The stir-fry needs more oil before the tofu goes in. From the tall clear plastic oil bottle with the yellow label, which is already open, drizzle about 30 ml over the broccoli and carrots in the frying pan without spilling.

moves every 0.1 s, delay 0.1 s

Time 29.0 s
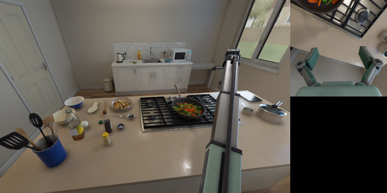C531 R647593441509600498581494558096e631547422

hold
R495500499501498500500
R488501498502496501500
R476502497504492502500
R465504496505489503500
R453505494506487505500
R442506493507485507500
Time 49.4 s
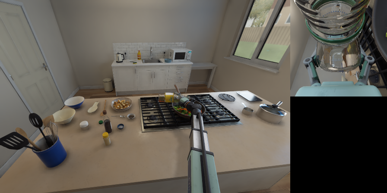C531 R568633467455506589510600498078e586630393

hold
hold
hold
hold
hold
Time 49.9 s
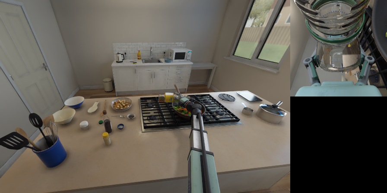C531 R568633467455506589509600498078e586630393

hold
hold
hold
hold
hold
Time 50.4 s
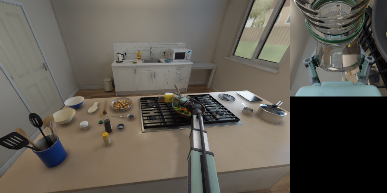C531 R568633467455506589509600498078e586630393

hold
hold
hold
hold
hold
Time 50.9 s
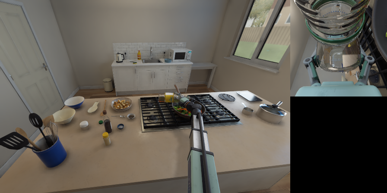C531 R568633467455506589509600498078e586630393

hold
hold
hold
hold
hold
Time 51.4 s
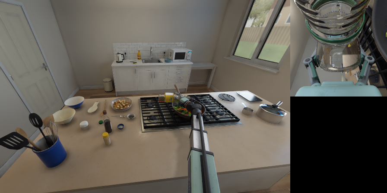C531 R568633467455506589509600498078e586630393

hold
hold
hold
hold
hold
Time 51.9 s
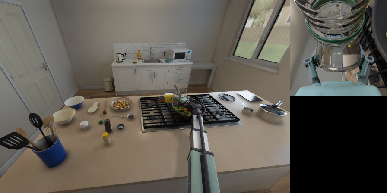C531 R568633467455506589509600498078e586630393

hold
hold
hold
hold
hold
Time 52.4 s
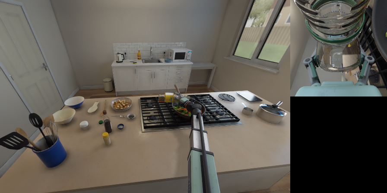C531 R568633467455506589509600498078e586630393

hold
hold
hold
R498498499500500498500
R496496499499500494500
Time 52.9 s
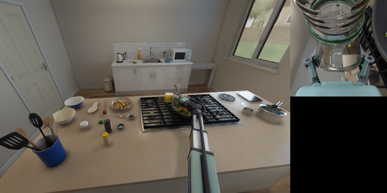C531 R568633467455506589509600498078e586630393

R491494497498499490500
R487493496497498487500
R481492493497496483500
R474491492497495479500
R464492489497492476500
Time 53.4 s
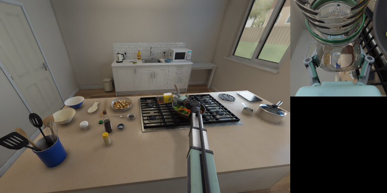C531 R564631466455515588524597495078e583623392

R454492488497490474500
R445494488497487474500
R439495488498484474500
R433498488500482474500
R428500489502480475500
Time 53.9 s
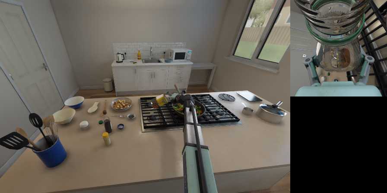C531 R546628461452536580557582498077e568611392

R424502490503478476500
R421503492504477478500
R419505493505476479500
R417506493506476480500
R416506494507476482500
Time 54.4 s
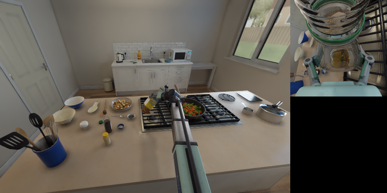C531 R515629457445551566579557522077e546605395

R416506494508475483500
R416506495509475485500
R416506495509474486500
R415506494510474488500
R415506494510474489500
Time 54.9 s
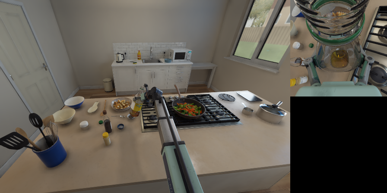C531 R481632455438559552577533554077e520603401

R416506493510474490500
R416505492510474491500
R416504491510474493500
R416504489510474494500
R417503486509474496500
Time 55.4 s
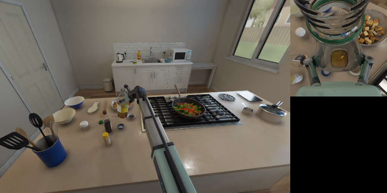C531 R447634453431562537555513582077e493603408

R418502483509473497500
R418500479506473498500
R419499475504474499500
R421498471502475500500
R423497465501475500500
